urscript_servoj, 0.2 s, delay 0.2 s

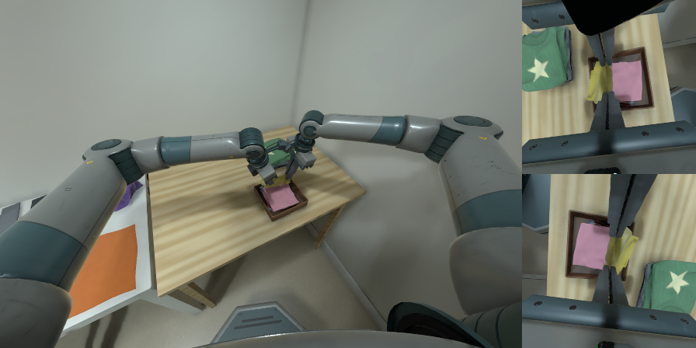R joints 85 42 -95 104 84 -72 -48, 622 -182 117, 9 16 -98, 93 33 14, 3. L joints 78 14 -89 103 -115 75 20, 592 -98 124, 24 -27 -93, -92 -36 -13, 2. Torso joints 738. Base. Camera 136 -10 663, 68 -8 -73, -11 -99 0
servoj([1.4866, 0.7330, -1.6654, 1.8099, 1.4630, -1.2525, -0.8291]) # right
rq_move(248) # right
servoj([1.3683, 0.2396, -1.5480, 1.7904, -2.0153, 1.3037, 0.3544]) # left
rq_move(251) # left
set_torso([0.738])
set_base([0.000, 0.000, 0.0000])

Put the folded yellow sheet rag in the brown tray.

servoj([1.4566, 0.7731, -1.6754, 1.8716, 1.4234, -1.2291, -0.8001]) # right
rq_move(250) # right
servoj([1.3398, 0.2243, -1.5698, 1.8333, -2.0732, 1.3110, 0.4173]) # left
rq_move(249) # left
set_base([0.000, 0.000, -0.0002])
